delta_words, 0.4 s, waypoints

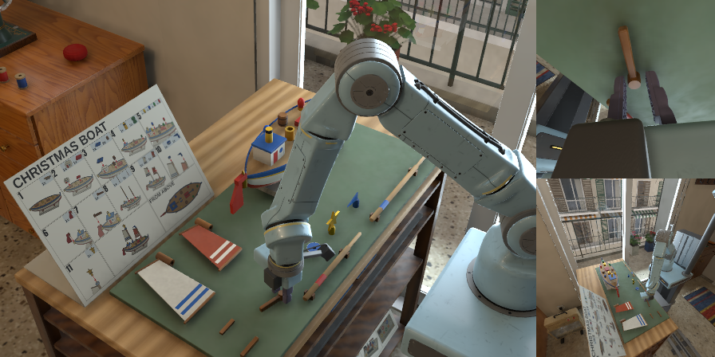R 31 1025 846, 0 100 0, -63 0 78, 24. Base. Camera 1054, 0 65 76, 100 0 0

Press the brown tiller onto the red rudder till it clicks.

R left 1 down 3 away 1 tipaway 0 close 17 B500500500
